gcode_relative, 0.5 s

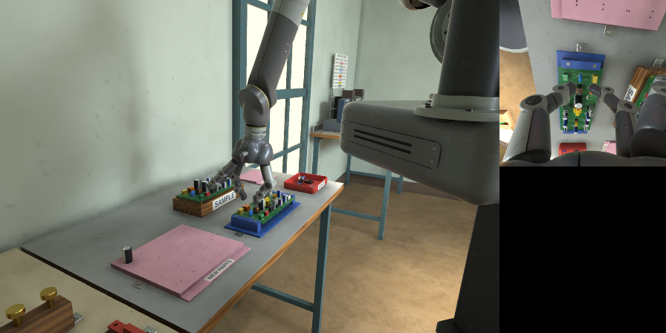R 537 208 89, 5 4 -100, 68 73 6, 22, tips 0 -24 176, 30 122 159, 0 22 178, -30 122 160. Base. Camera -321 455 419, 93 -26 -26, -27 -96 1

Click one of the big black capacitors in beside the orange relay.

G91 G1 X-37.4 Y94.0 Z27.2 A0.1 B0.4 C-11.5 S26.2
M100 (index) 0.0 0.9 -1.6
M100 (ring) 0.0 0.2 -0.5
